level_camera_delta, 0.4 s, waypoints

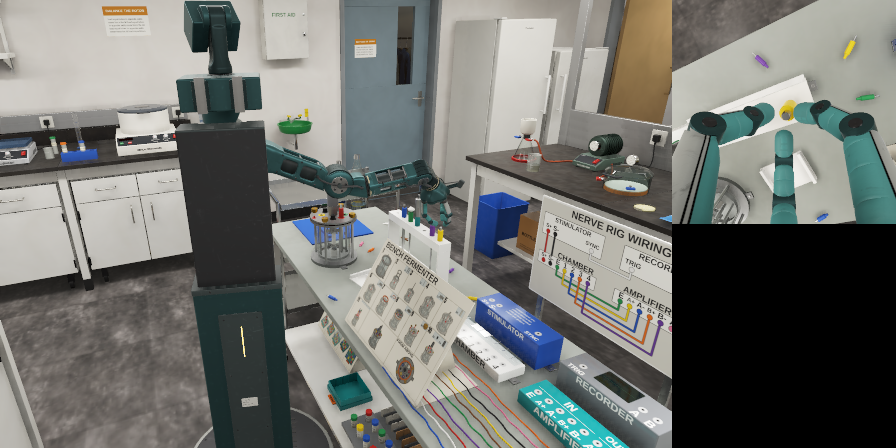R 352 623 1520, 28 95 13, -46 26 -85, 21, tips 0 -19 153, 17 10 153, -16 9 153. Base. Camera 875, -1 38 92, 100 2 0

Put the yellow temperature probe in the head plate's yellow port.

R499536501500499500508t500496500i502501500m496502500 B500500500
